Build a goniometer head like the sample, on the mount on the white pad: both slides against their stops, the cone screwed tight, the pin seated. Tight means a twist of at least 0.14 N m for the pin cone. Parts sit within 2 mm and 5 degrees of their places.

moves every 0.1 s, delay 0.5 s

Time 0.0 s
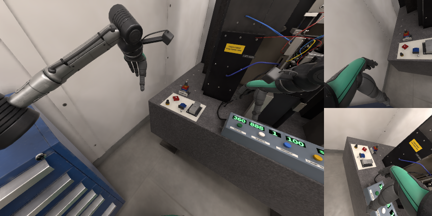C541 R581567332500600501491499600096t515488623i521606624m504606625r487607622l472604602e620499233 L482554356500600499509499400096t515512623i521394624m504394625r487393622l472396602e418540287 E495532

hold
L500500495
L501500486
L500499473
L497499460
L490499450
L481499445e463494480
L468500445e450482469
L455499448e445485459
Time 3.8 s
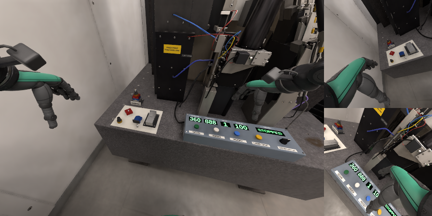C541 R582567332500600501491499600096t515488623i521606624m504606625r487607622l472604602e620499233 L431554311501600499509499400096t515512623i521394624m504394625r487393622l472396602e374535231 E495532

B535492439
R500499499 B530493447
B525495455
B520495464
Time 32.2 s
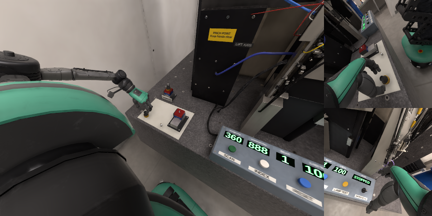C547 R633565235500600501570499571096t515488623i521606624m504606625r487607622l472604602e582497142 L460620359500600500409500541043t515482625i523424625m506424625r490460566l479461560e404526314 E545541

L500504500t500489500i500511500m500511500
Lt500497500i500501500m500501500
Lt501490498i500503499m500503499r500500498l500499498
Lt502480494i499507498m500507497r500500497l501500497
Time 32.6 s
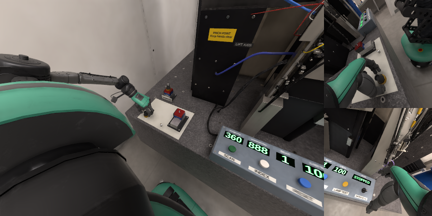C547 R633565235500600501570499571096t515488623i521606624m504606625r487607622l472604602e582497142 L461627359500600500409500541043t515482625i523424625m506424625r490460566l479461560e405529316 E545541

Lt503475491i499511497m499511496l501500497
Lt502479492i499512497r500500497l501499497
Lt502478493i498514497m499512496r500500497l501499497
hold
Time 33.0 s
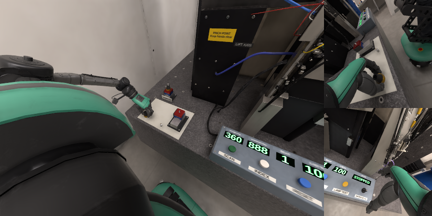C547 R633565235500600501570499571096t515488623i521606624m504606625r487607622l472604602e582497142 L461628359500600500409500541029t515474624i524430625m506430625r490460566l479461559e406529316 E545541

L501495499500499499500t502478493r500500497l500500498
L503487499500497499500t502477492l500500498
L507483498500492500500
L514485497500485500500r500499498l500499498e491492489
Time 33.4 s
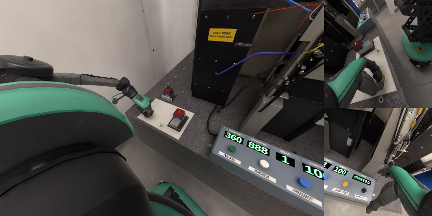C547 R633565235500600501570499571096t515488623i521606624m504606625r487607622l472604602e582497142 L461629359500600500409500541024t516470623i524431625m506432624r490460562l479460556e406529316 E545541

L521488495500477500500e490491487
L527487493501471499500e492487488
L529487492501468500500t501477492i499513496r499499499l500499499
L529487493501468500500
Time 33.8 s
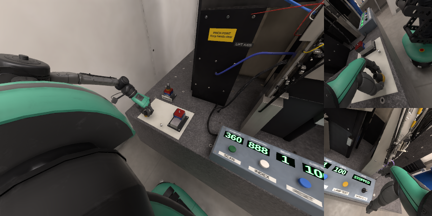C547 R633565235500600501570499571096t515488623i521606624m504606625r487607622l472604602e582497142 L462625359500600500407500537024t515471624i523432625m505433625r490460559l479460553e404527315 E545541

L528488493500470499500
L522490494500477498500r500499499
L516493496500484499500
L512495497500488499500
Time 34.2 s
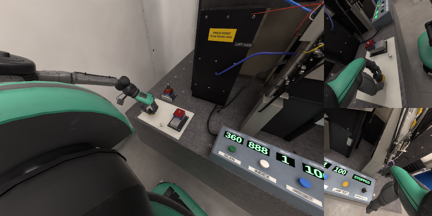C547 R633565235500600501570499571096t515488623i521606624m504606625r487607622l472604602e582497142 L471620357499600500400499501024t515471624i523432625m505433625r490459557l479459552e401522310 E545541

L511495497500489499500e512484507
L511495496500489499500e510488506
L511495495500489500500e503497502
L514494494499486500500e494512498
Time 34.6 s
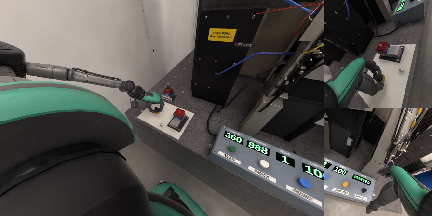C547 R633565235500600501570499571096t515488623i521606624m504606625r487607622l472604602e582497142 L480617355499600500405499468024t514471624i524432625m506433625r490458556l478458551e404515311 E545541

L519492495500479500500e489525497
L524490495500472499500
L530488494501467499500
L533487493501464500500
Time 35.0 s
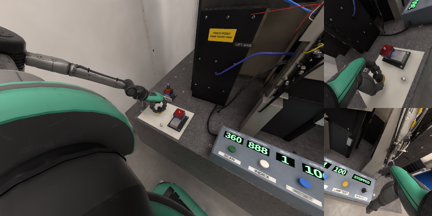C547 R633565235500600501570499571096t515488623i521606624m504606625r487607622l472604602e582497142 L484615353500600500411500454024t514471624i524432625m506433625r490458556l478458551e407511313 E545541

L534486493501463500500
L532487493500465499500
L528491493500469500500
L523496493500474500500
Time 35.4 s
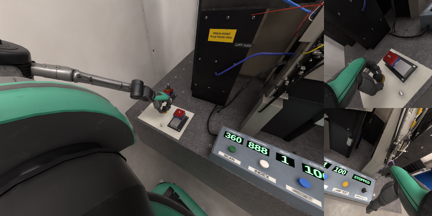C547 R633565235500600501570499571096t515488623i521606624m504606625r487607622l472604602e582497142 L493612351500600499432500427024t514471624i524432625m506433625r490458556l478458551e405521314 E545541

L516500495500481501500
L510502497500488501500
L505502498500494501500
hold
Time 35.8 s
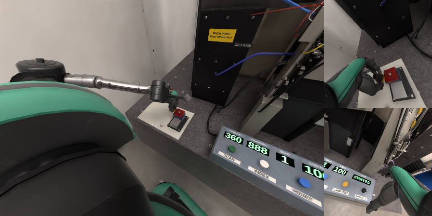C547 R633565235500600501570499571096t515488623i521606624m504606625r487607622l472604602e582497142 L506607348501600500473500404024t514471624i524432625m506433625r490458556l478458551e414539324 E545541

L500500499
hold
hold
L500501500
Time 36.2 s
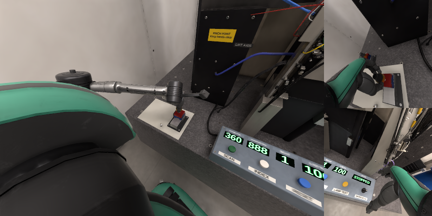C547 R633565235500600500570499571096t515488623i521606624m504606625r487607622l472604602e582497142 L511607347500600501492500400024t514471624i524432625m506433625r490458556l478458551e423548328 E545541

L500503500499500499500
L500504500
L500505500
L501505499500500499500
L500505499
L500505500t503477492i498513496r500499499
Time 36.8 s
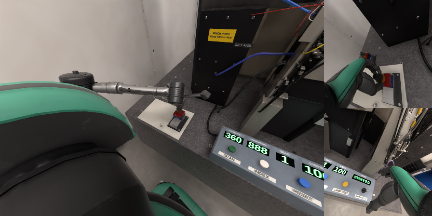C547 R633565235500600501570499571096t515488623i521606624m504606625r487607622l472604602e582497142 L511607347500600500492500400024t514471624i524432625m506433625r490458556l478458551e424549328 E545541

L500505500
L500504500
L500499500
hold
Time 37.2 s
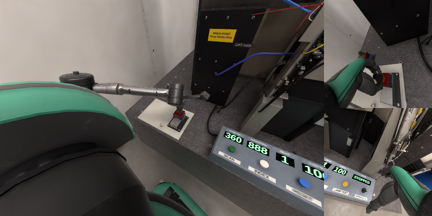C547 R633565235500600501570499571096t515488623i521606624m504606625r487607622l472604602e582497142 L511610346501600500493500400024t514471624i524432625m506433625r490458556l478458551e423549328 E545541

hold
hold
hold
hold
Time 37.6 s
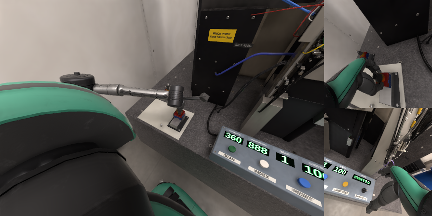C547 R633565235500600501570499571096t515488623i521606624m504606625r487607622l472604602e582497142 L511611347501600500493500400023t514471624i523432625m505433625r490457556l478458551e424550328 E545541

L500500499500508500500
L500500499500517500500
L499500500500530500500
L499500500500541500500
L499500500500548500500
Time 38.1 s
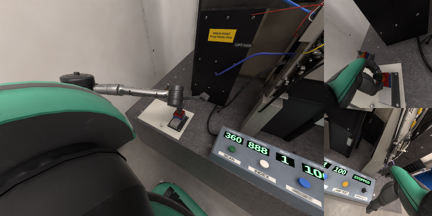C547 R633565235500600501570499571096t515488623i521606624m504606625r487607622l472604602e582497142 L511611347501600500493500400024t514471624i523432625m505433625r490457556l478458551e423550328 E545541

L499500500500550501500
L499500500500547500500
L499500501500542500500
L499500501500538499500
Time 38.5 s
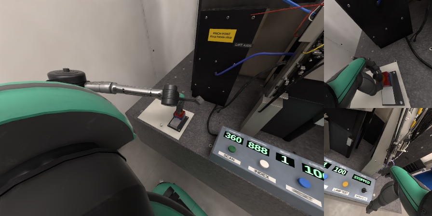C547 R633565235500600501570499571096t515488623i521606624m504606625r487607622l472604602e582497142 L511611347501600499457499410024t515471624i523432625m505433625r490457556l478458551e416541325 E545541

L499500501500537500500
L499500502500537500500
L500500502499537500500
L500500502499541501500
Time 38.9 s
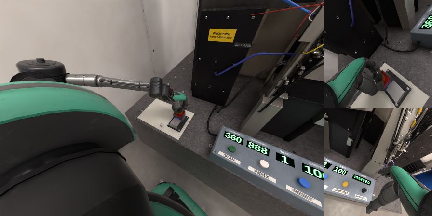C547 R633565235500600501570499571096t515488623i521606624m504606625r487607622l472604602e582497142 L511611346499600499411499454024t515471624i523432625m505433625r490457556l478458551e411533321 E545541

L500500501500549501500
L501500501500556501500
L501500501499559501500e542532519
L501500501499560501500t500477492m501509497
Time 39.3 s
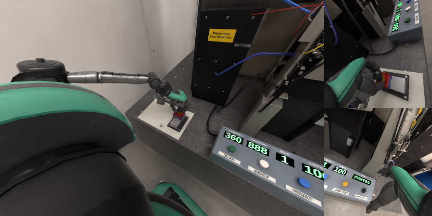C547 R633565235500600501570499571096t515488623i521606624m504606625r487607622l472604602e582497142 L511611347499600499400499503024t516471624i523432625m505433625r490457556l478458551e412535323 E545541

L501500501499560501500
L501500500500560502500
L501500500500560502500e550511511
L501500500500560502500
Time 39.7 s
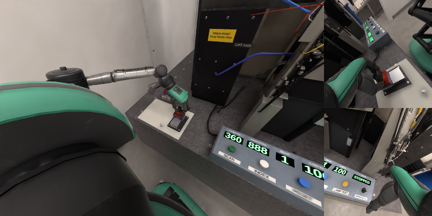C547 R633565235500600501570499571096t515488623i521606624m504606625r487607622l472604602e582497142 L511611347499600500427500568023t516471624i523432625m505433624r490457556l478458551e424547328 E545541

L501499500501559502500e539490510
L501500500501557502500e531478510
L501500500501553502500e525470510
L500500500501545502500t500487496i499508498m500506498e519472507
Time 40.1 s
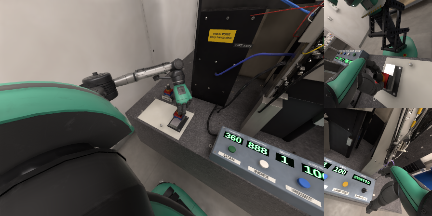C547 R633565235500600501570499571096t515488623i521606624m504606625r487607622l472604602e582497142 L512611347500600500500500600024t515471624i523432625m507433625r490457556l478458551e443555334 E545541

L500500500501534501500t500499500i500501500m500501500e512477505
L500500500500518501500t500501500i500499500m500499500e507481503
L499500500499500500500t500501500i500498500m500499500
L499500501499481500500t500501500i500498500m500498500
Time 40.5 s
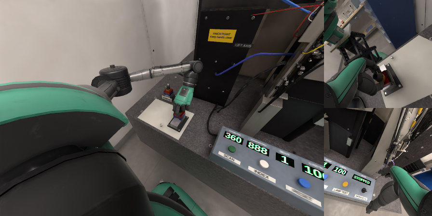C547 R633565235500600501570499571096t515488623i521606624m504606625r487607622l472604602e582497142 L512611347500600501570499572024t515471624i523432625m507433625r490457556l478458551e455548338 E545541

L498500501500466499500t500502500i500497500m500497500e491500500
L498499501500455500500t500503500m500496500
L499499500500447500500i500499500m500498500
L499500499500442500500t500504500i500501500r500501502l500501501
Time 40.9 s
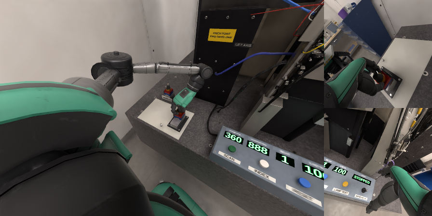C547 R633565235500600501570499571096t515488623i521606624m504606625r487607622l472604602e582497142 L512610347500600500587500549028t515473624i523430625m507431625r490457556l478458551e458540339 E545541

L499500500500440499500i500501500r500502506l500501503
L498499500500441499500r500501505l501503504
L498499500500441499500r500501503l501502506
L499499499500441499500r500502504l500500503
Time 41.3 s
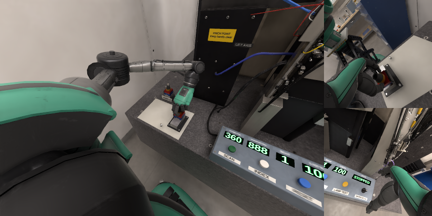C547 R633565235500600501570499571096t515488623i521606624m504606625r487607622l472604602e582497142 L512610347500600500547500588033t515476624i523427625m507427625r490457556l478458551e453541339 E545541

L499499499500440499500l500500503
L499499499500441499500
L499499499501444498500i500499500r500500502l500500502
L500499499501447498500l500500502
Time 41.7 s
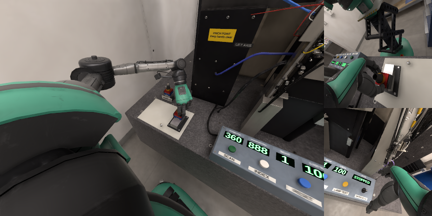C547 R633565235500600501570499571096t515488623i521606624m504606625r487607622l472604602e582497142 L511611347499600501469499595036t515478624i523428625m507428625r490459561l479461555e436542335 E545541

L500499499500453498500
L500499499500459499500r500499501
L500499498500462499500
L501499498501463499500
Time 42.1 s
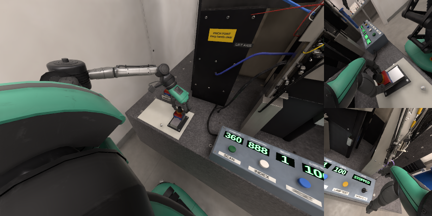C547 R633565235500600501570499571096t515488623i521606624m504606625r487607622l472604602e582497142 L511611347498600500410498543036t515478624i523428625m507428625r490461564l478461558e419538327 E545541

L501499498500463499500
L501499499500461499500
L501500500500457500500
L501500500501452500500
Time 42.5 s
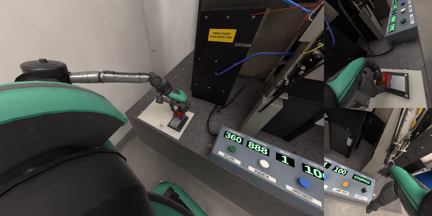C547 R633565235500600501570499571096t515488623i521606624m504606625r487607622l472604602e582497142 L511611347499600499401499484036t515478624i523427625m507428625r490460566l478461560e411535322 E545541

L501499501501450500500e525511519
L501499501501451499500m500501500
L501499501501459500500t500496500i500504500m500505500
L500501500500470501500
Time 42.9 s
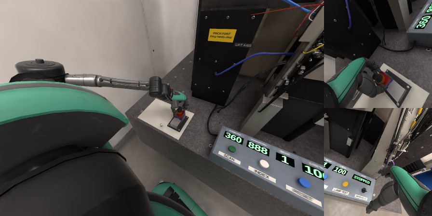C547 R633565235500600501570499571096t515488623i521606624m504606625r487607622l472604602e582497142 L511611346499600499423499436036t515478624i523427625m507428625r490460566l478461560e412535322 E545541

L500500500500488501500t500496500i500504500m500505500
L499500499500506501500t500497500i500504500m500504500
L499500499500524501500t501500500i500504500m499500500
L499500499499538501500t500499500i501500500m500501500
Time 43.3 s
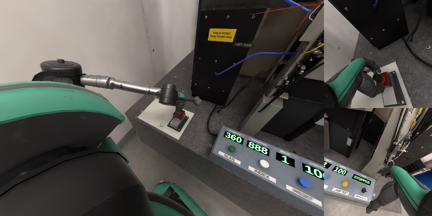C547 R633565235500600501570499571096t515488623i521606624m504606625r487607622l472604602e582497142 L511611347501600500477500403035t515478624i523428625m507429625r490460566l478461560e422539329 E545541

L499500499500546501500t500489497i500504499m500506498r500500498l501500498
L498500499500550500500t501478494i499509497m500511496r500500497
L499500499500549500500t502475492i498513496m499513495l501500497
L499499500500545500500r500500497l501500497
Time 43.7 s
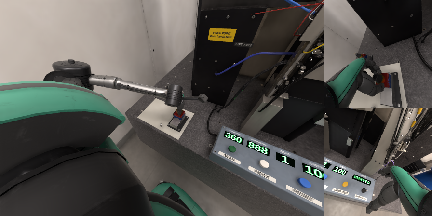C547 R633565235500600501570499571096t515488623i521606624m504606625r487607622l472604602e582497142 L511611347500600500475500403027t515475624i524433625m506433626r490460566l478461560e422539329 E545541

L500499501500540499500t501477492i498514496m500514495r500500497
L500499501499538499500r500500497l500500498
L500499501499537500500r500500497l500500498
L500499501500538500500
